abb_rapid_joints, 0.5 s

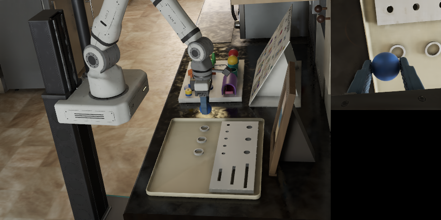R joints 19 24 117 -1 39 -23, 494 -148 80, 0 -1 -100, 8 -100 1, 42. Torso joints 564. Base. Camera 871 -1664 939, -29 83 -48, 96 27 -11
MoveAbsJ [18.6,24.2,117.2,-0.6,38.5,-22.6], vmax, fine, tool0;
g_MoveTo 42.2;
Set_torso [563.5];
Set_base [0.0,0.0,0.0];

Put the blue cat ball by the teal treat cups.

MoveAbsJ [3.1,20.0,117.6,0.0,42.8,-8.1], vmax, fine, tool0;
g_MoveTo 32.8;
